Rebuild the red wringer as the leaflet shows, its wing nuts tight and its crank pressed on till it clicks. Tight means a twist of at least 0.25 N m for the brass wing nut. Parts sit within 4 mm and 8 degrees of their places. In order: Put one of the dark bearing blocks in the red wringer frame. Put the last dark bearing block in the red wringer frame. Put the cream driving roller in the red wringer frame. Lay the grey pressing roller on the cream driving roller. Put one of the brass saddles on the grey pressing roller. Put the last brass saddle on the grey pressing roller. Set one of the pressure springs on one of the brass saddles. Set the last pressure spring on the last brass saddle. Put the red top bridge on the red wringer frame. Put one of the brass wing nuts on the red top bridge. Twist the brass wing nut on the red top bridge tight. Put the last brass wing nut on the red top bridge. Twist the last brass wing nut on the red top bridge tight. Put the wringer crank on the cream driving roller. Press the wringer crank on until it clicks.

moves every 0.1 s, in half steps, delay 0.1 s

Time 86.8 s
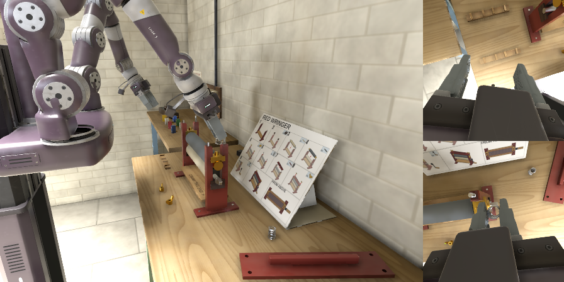C517 R507553446547587517534499406021e435451422 L430557574554584494489500401072e392449543

R499490540501502498500
R504500526501502498500
R501502510
R498500501
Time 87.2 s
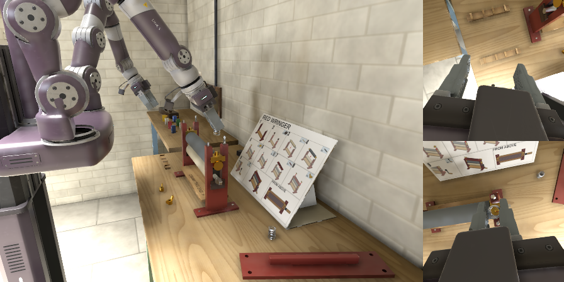C517 R507551453549586517533500406021e433453423 L430557574554584494489500401072e392449543

hold
hold
R499518496
R498538494498500501500
R498542494
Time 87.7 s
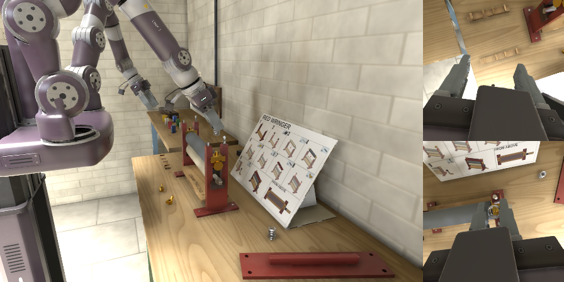C517 R506554453549586517533500406021e435456424 L430557574554584494489500401072e391449543

R499538496
R499532496
R499528496
R499520498
